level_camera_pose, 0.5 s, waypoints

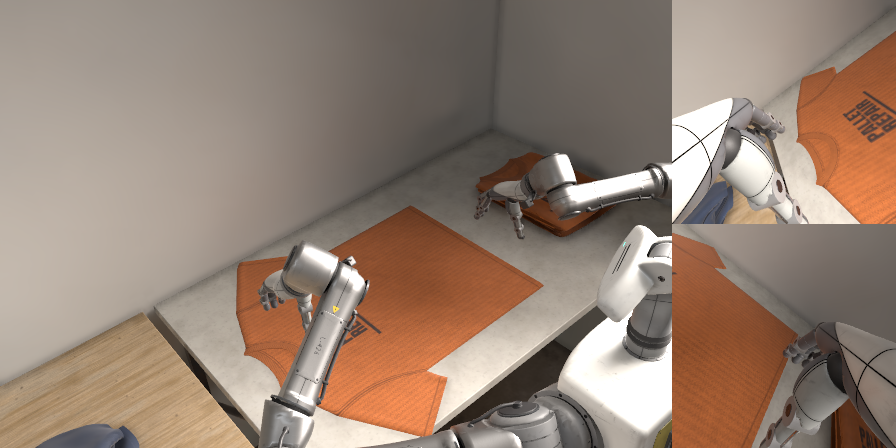R 323 1040 1348, -6 100 5, -67 -8 74, 104, tips 9 -10 133, 25 112 135, 6 113 135, -11 113 131. L -161 939 963, 0 100 0, 61 0 -79, 104, tips 9 10 133, 25 -112 135, 6 -113 135, -11 -113 131. Base. Camera 1195, -5 60 80, 100 8 0
R581760587494600505433492574104t500500500i500500500m500500500r500500500 L460735491500600500561500421104t500500500i500500500m500500500r500500500 B500500500

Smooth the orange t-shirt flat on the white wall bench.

R585763586500600500438500579104
